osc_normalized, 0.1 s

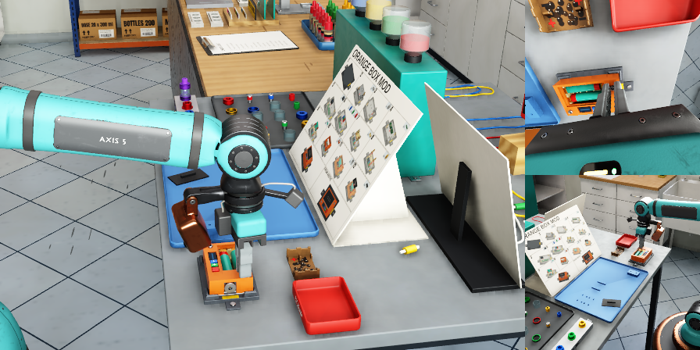R 458 -28 54, 0 0 -100, 16 -99 0, 8. Camera 354 -1066 756, 11 89 -45, 99 -12 1

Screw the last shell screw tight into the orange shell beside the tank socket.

[0.000, 0.000, 0.000, 0.000, 0.000, 0.000, 1.00]
